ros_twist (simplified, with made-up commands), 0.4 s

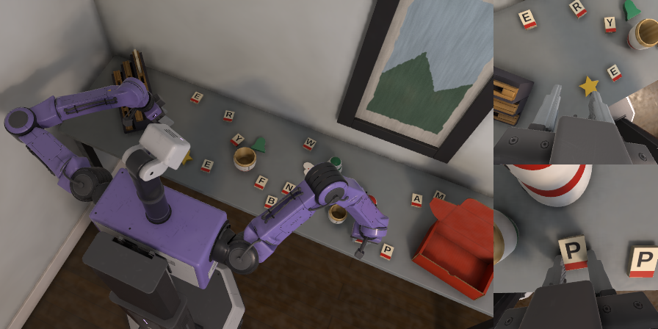R 382 -556 14, 12 2 -99, 15 -99 0, 35. L 443 229 198, 31 -28 -91, -59 -81 5, 45. Base. Camera -309 -397 1595, 44 18 -88, 41 -91 2

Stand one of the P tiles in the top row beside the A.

right_twist: {linear: {x: 0.002, y: 0.020, z: 0.085}, angular: {x: 0.01, y: -0.02, z: 0.08}}
right_gripper: {position: 0.025}
left_twist: {linear: {x: 0.011, y: -0.053, z: -0.007}, angular: {x: -0.01, y: 0.36, z: 0.29}}
left_gripper: {position: 0.052}
cmd_vel: {linear: {x: 0.000, y: 0.000}, angular: {z: 0.000}}
